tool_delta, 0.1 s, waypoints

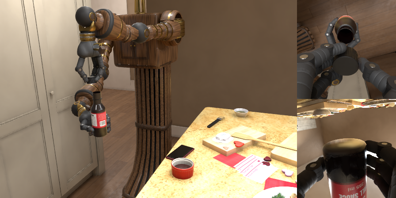R -218 432 1027, 56 9 -82, 82 0 57, 52, tips 0 -36 144, 23 34 146, 0 33 146, -23 33 147. L -236 219 1039, -1 100 1, -73 0 -68, 32, tips 0 24 144, 23 -9 146, 0 -25 146, -23 -12 147. Camera 597, -1 29 96, 100 3 0

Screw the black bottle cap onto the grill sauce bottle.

R498501500499500500486t500525493i500485497m500485496r500487498 L501498499500500500486t500478491i500510496m500514495r500514494
